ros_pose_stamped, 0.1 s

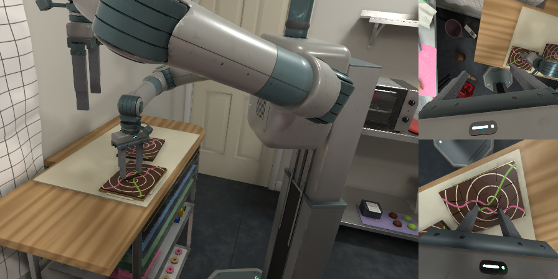R 517 -171 44, 0 0 -100, 77 63 0, 58. L 586 105 413, 0 0 -100, 0 -100 0, 128. Base. Camera 421 842 634, -17 -90 -40, -99 14 10
right_pose: {position: {x: 0.5169, y: -0.1706, z: 0.0441}, orientation: {x: -0.428, y: -0.904, z: 0.000, w: 0.001}}
right_gripper: {position: 0.0577}
left_pose: {position: {x: 0.5856, y: 0.1048, z: 0.4126}, orientation: {x: -1.000, y: -0.001, z: 0.001, w: 0.001}}
left_gripper: {position: 0.1280}
base: {forward: 0.0000, left: 0.0000, turn_left: 0.000}

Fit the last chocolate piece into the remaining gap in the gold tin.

right_pose: {position: {x: 0.5170, y: -0.1706, z: 0.0381}, orientation: {x: -0.428, y: -0.904, z: 0.000, w: 0.000}}
right_gripper: {position: 0.0538}
left_pose: {position: {x: 0.5855, y: 0.1049, z: 0.4126}, orientation: {x: -1.000, y: -0.001, z: 0.001, w: 0.000}}
